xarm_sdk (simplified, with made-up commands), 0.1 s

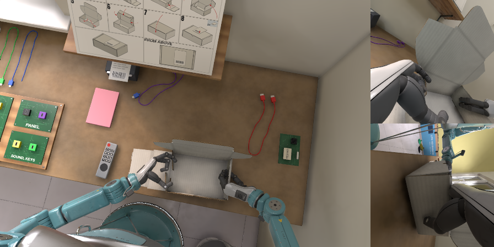R 399 -354 44, 67 21 -71, -12 98 18, 5, tips 15 37 123, 21 57 124, 3 57 125. L 382 -152 78, -1 -99 -15, -100 0 3, 49, tips 15 0 114, 15 -84 116, 6 -44 74. Base. Camera 292 -204 1286, 22 3 -98, 14 -99 0
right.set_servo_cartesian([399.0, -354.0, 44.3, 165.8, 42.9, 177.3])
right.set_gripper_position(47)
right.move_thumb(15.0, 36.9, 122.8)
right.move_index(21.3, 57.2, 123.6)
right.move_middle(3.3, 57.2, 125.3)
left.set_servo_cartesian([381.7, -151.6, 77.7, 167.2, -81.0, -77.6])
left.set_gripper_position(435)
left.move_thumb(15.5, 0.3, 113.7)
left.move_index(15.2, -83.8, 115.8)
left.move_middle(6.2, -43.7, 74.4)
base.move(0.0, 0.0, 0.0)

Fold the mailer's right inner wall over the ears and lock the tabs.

right.set_servo_cartesian([400.2, -355.0, 44.6, 165.0, 43.4, 177.0])
right.set_gripper_position(0)
right.move_thumb(20.1, 66.8, 107.8)
right.move_index(20.3, 41.3, 116.6)
right.move_middle(5.3, 40.2, 115.3)
left.set_servo_cartesian([381.3, -150.7, 61.4, 171.1, -80.7, -81.0])
left.set_gripper_position(443)
left.move_thumb(-0.3, 0.7, 111.6)
left.move_index(12.8, -85.2, 115.3)
left.move_middle(6.2, -43.7, 74.5)
base.move(0.1, -0.1, 0.0)
